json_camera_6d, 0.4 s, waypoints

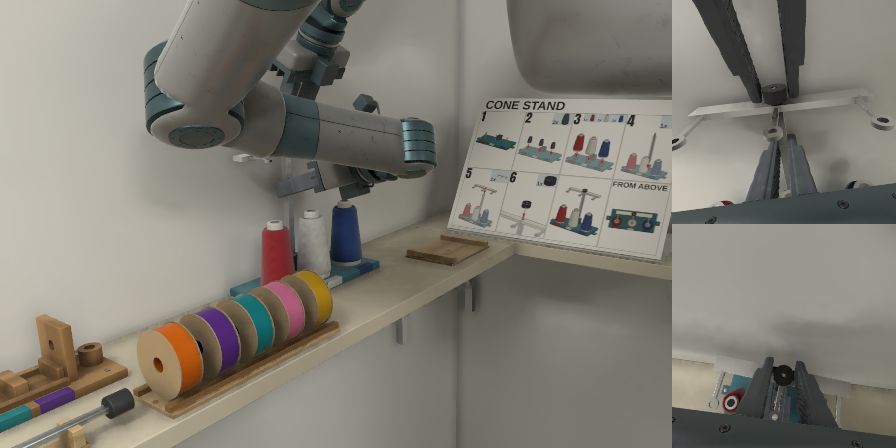R -89 -141 1078, -35 78 53, 64 -22 74, 31. L -81 -60 1095, -72 18 67, 64 -21 74, 11. Base. Camera 365, -4 -97 -25
{"right": {"position": [-0.089, -0.141, 1.078], "rotation": [-0.687, -0.594, 0.418, 0.637, -0.216, 0.740], "gripper": 0.031}, "left": {"position": [-0.081, -0.060, 1.095], "rotation": [-0.274, -0.961, -0.037, 0.640, -0.212, 0.738], "gripper": 0.011}, "base": [0.000, 0.000, 0.000]}

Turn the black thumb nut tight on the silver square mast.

{"right": {"position": [-0.071, -0.139, 1.068], "rotation": [-0.686, -0.597, 0.416, 0.638, -0.218, 0.739], "gripper": 0.031}, "left": {"position": [-0.081, -0.060, 1.094], "rotation": [-0.275, -0.961, -0.042, 0.640, -0.215, 0.738], "gripper": 0.000}, "base": [0.000, 0.000, 0.000]}
